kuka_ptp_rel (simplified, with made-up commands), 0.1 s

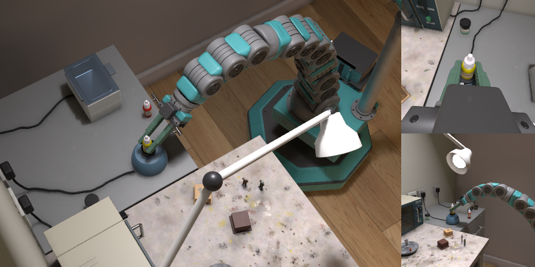R joints 21 6 -3 12 11 21 -4, 716 -145 861, 77 -15 -62, -19 -98 0, 24. Torso joints 102. Camera 1243 450 2403, -37 -29 -88, -65 76 2

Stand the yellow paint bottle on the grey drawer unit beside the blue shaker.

PTP_REL {A1 0.37, A2 0.21, A3 -0.20, A4 -0.61, A5 -0.24, A6 0.57, A7 0.87}
GRIP(21.0)
